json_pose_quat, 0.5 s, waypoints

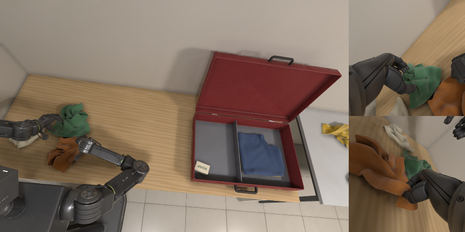R 386 2 838, 0 1 -100, 59 81 1, 1, tips 13 36 102, 17 50 105, 3 49 104, -11 44 102, -24 46 92. L 443 112 992, 8 -2 -100, -98 19 -9, 41, tips 12 -13 104, 18 -66 105, 3 -66 105, -11 -66 102, -24 -68 91. Base. Camera 86 -442 1965, 45 -7 -89, 8 -99 12
{"right": {"position": [0.386, 0.002, 0.838], "rotation": [0.000, 0.309, 0.951, 0.004], "gripper": 0.001, "thumb": [0.013, 0.036, 0.102], "index": [0.017, 0.050, 0.105], "middle": [0.003, 0.049, 0.104], "ring": [-0.011, 0.044, 0.102], "little": [-0.024, 0.046, 0.092]}, "left": {"position": [0.443, 0.112, 0.992], "rotation": [0.025, -0.636, 0.770, -0.035], "gripper": 0.041, "thumb": [0.012, -0.013, 0.104], "index": [0.018, -0.066, 0.105], "middle": [0.003, -0.066, 0.105], "ring": [-0.011, -0.066, 0.102], "little": [-0.024, -0.068, 0.091]}, "base": [0.000, 0.000, 0.000]}

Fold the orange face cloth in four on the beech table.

{"right": {"position": [0.407, -0.064, 0.859], "rotation": [-0.002, 0.381, 0.924, 0.002], "gripper": 0.000, "thumb": [0.016, 0.060, 0.089], "index": [0.017, 0.033, 0.098], "middle": [0.004, 0.041, 0.101]}, "left": {"gripper": 0.040, "thumb": [0.013, -0.012, 0.104], "index": [0.018, -0.065, 0.105], "little": [-0.023, -0.068, 0.091]}}
